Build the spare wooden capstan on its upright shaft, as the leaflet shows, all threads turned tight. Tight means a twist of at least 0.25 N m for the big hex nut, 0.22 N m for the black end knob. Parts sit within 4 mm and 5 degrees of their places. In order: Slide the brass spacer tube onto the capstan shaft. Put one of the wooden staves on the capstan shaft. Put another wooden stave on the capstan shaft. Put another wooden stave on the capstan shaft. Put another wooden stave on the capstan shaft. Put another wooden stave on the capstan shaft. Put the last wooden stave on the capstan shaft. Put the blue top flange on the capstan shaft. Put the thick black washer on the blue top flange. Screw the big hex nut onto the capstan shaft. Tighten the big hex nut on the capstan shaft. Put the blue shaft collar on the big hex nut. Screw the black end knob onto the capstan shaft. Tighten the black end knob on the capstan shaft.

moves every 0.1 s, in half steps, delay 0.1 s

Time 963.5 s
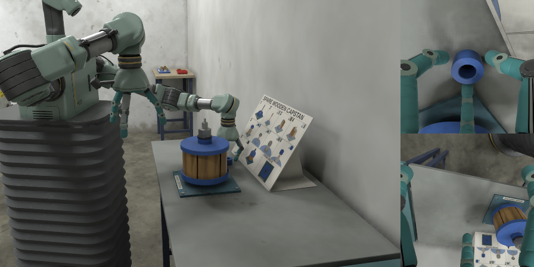C518 R454571488500600500515500599142t500418647i571541647m429541647e404531443 L531647614500600500599500515052t500534646i529483646m471483646e470590652

Lt500496500i496503500m504502500
Lt500496500i496503500m504502500
Lt500496500i496502500m504502500
Lt500496500i496502500m504502500
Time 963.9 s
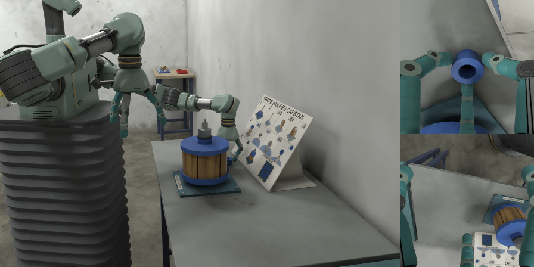C518 R454571488500600500515500599142t500418647i571541647m429541647e404531443 L531647615500600500599500515041t500529646i525486647m475486647e470590652

Lt500496500i496502500m500500501
Lt500492497i489506495m511507495
Lt500483493i477513488m523513488
Lt500479490i473516484m528516483
Lt500479490i473516484m528516484
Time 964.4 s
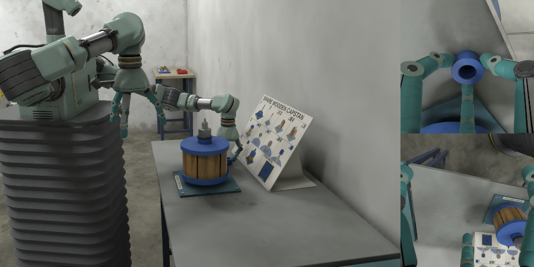C518 R455571488500600500515500599142t500418647i571541647m429541647e404531443 L531647615500600500599500515037t500527646i522487646m476487646e470590652

Lt500477489i471517482m530517482
L498496501
hold
Li472518482
hold
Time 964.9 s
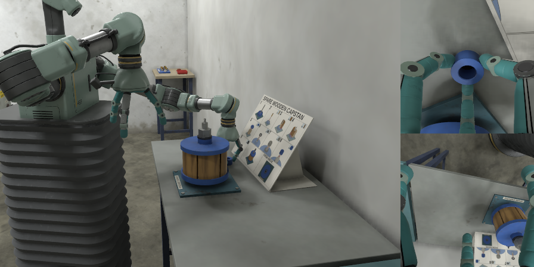C518 R454571488500600500515500599142t500418647i571541647m429541647e404531443 L531647614500600500599500515037t500526645i522487646m476487646e470590652

hold
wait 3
L496470501
L496440501m531516482
L493402498
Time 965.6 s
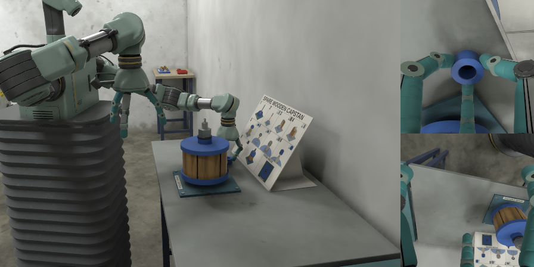C518 R455571488500600500515500599142t500418647i571541647m429541647e404531443 L531643614500600500599500515037t500526645i522487646m477487646e471588653

L487378491
L478362481
L469360472
L457368458499502502500
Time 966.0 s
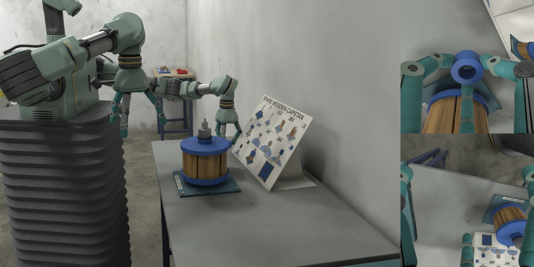C518 R455571488500600500515500599142t500418647i571541647m429541647e404531443 L528621611501600500599499515036t500526645i523487646m477487646e474576656

L446378451
L434392438
L427400427
L422408416
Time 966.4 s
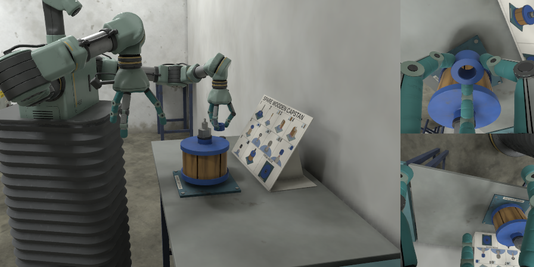C518 R455571488500600500515500599142t500418647i571541647m429541647e404531443 L518602601500600500599500514036t500526645i523487646m477487646e477561656

L422410410
L430412404e513426438
L444416400e512430419
L467426401
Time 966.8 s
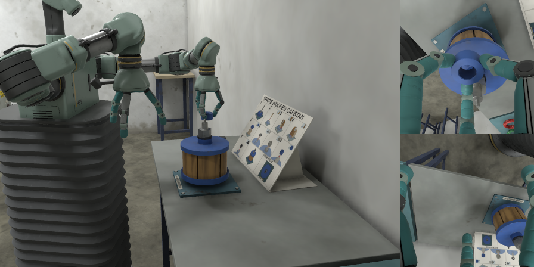C518 R455570488500600500515500599142t500418647i571541647m429541647e404530443 L506587584500600500599500514036t500526645i523487646m477487646e480547647

L487444410
L499472432
L502500458
L503518480
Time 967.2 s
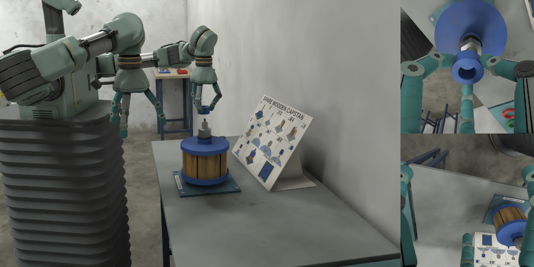C518 R455571488500600500515500599142t500418647i571541647m429541647e404531443 L504581570499600500599500514036t500527645i523487646m477487646e480541634

L501522496
L498518501
L497512503
L497506503
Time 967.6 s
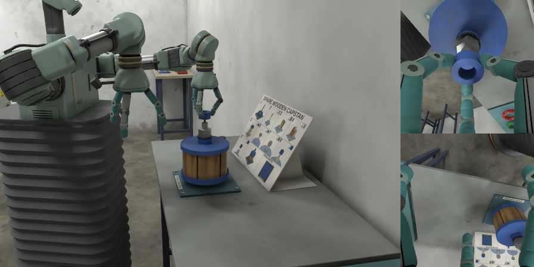C518 R455571488500600500515500599142t500418647i571541647m429541647e405530443 L505585569499600500599501514036t500527646i523487646m477487646e481544633

hold
hold
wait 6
L499498502
hold
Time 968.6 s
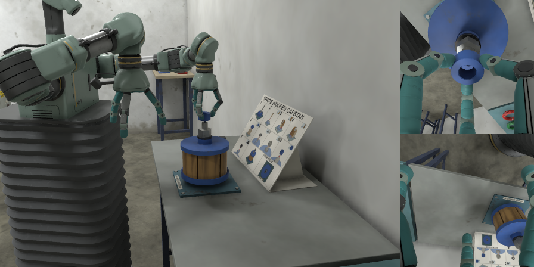C518 R455571488500600500515500599142t500418647i571541647m429541647e404531443 L505586569500600500599500514036t500527645i523487646m477487646e481545633

L500500500
L498504501
L498508501
L497510503
